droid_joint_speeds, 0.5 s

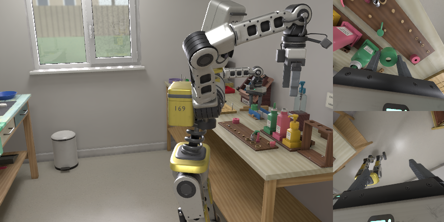R joints 8 137 17 96 141 -105 17, 302 -354 1331, 0 0 -100, 0 -100 0, 110. L joints 104 102 -100 97 -92 93 50, 298 557 1024, 0 0 -100, -81 59 0, 45. Torso joints 474. Base. Camera 105 -1325 1534, -18 94 -28, 98 18 -1

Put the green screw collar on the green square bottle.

[0.00, 0.00, 0.00, 0.00, 0.00, 0.00, 0.00, 0.00, -0.02, -0.24, 0.22, -0.21, 0.05, 0.21, 1.41, 0.63, 0.000, 0.000, 0.000, 0.000]
